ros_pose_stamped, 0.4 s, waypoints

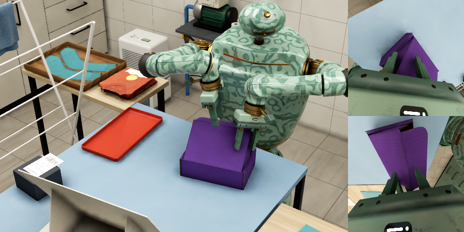R 482 -27 200, -3 19 -98, -100 -6 2, 46. L 513 82 134, 27 -9 -96, 59 -77 24, 46. Base. Camera 1925 470 1186, -77 -35 -54, -40 92 -2
right_pose: {position: {x: 0.4825, y: -0.0268, z: 0.1997}, orientation: {x: -0.723, y: 0.684, z: 0.078, w: 0.058}}
right_gripper: {position: 0.0459}
left_pose: {position: {x: 0.5129, y: 0.0821, z: 0.1341}, orientation: {x: 0.934, y: 0.326, z: 0.116, w: 0.089}}
left_gripper: {position: 0.0458}
base: {forward: 0.0000, left: 0.0000, turn_left: 0.000}

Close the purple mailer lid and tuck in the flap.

right_pose: {position: {x: 0.4621, y: -0.0259, z: 0.1750}, orientation: {x: -0.715, y: 0.692, z: 0.082, w: 0.060}}
left_pose: {position: {x: 0.5226, y: 0.0839, z: 0.1350}, orientation: {x: 0.936, y: 0.320, z: 0.115, w: 0.089}}
left_gripper: {position: 0.0457}
